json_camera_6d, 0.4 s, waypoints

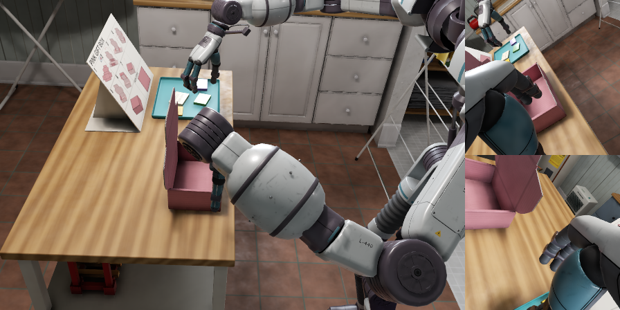R -99 -248 1576, -5 79 61, -72 39 -57, 70, tips 21 13 153, 29 104 155, 6 103 154. L -37 69 1098, -6 79 61, -4 61 -79, 119, tips 21 14 152, 30 -129 154, 6 -130 155. Base. Camera 1772, 6 -79 -61
{"right": {"position": [-0.099, -0.248, 1.576], "rotation": [0.690, 0.467, -0.553, -0.722, 0.393, -0.569], "gripper": 0.070, "thumb": [0.021, 0.013, 0.153], "index": [0.029, 0.104, 0.155], "middle": [0.006, 0.103, 0.154]}, "left": {"position": [-0.037, 0.069, 1.098], "rotation": [0.998, 0.067, 0.004, -0.037, 0.608, -0.793], "gripper": 0.119, "thumb": [0.021, 0.014, 0.152], "index": [0.030, -0.129, 0.154], "middle": [0.006, -0.130, 0.155]}, "base": [0.000, 0.000, 0.000]}

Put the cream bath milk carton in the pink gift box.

{"right": {"position": [-0.146, -0.269, 1.641], "rotation": [0.302, 0.596, -0.744, -0.952, 0.144, -0.271], "gripper": 0.065, "thumb": [0.021, 0.015, 0.153], "index": [0.029, 0.101, 0.155], "middle": [0.006, 0.101, 0.154]}, "left": {"position": [-0.037, 0.068, 1.098], "rotation": [0.998, 0.067, 0.005, -0.037, 0.608, -0.793], "gripper": 0.119, "thumb": [0.021, 0.014, 0.152], "index": [0.030, -0.130, 0.153], "middle": [0.006, -0.131, 0.155]}, "base": [0.000, 0.000, 0.000]}
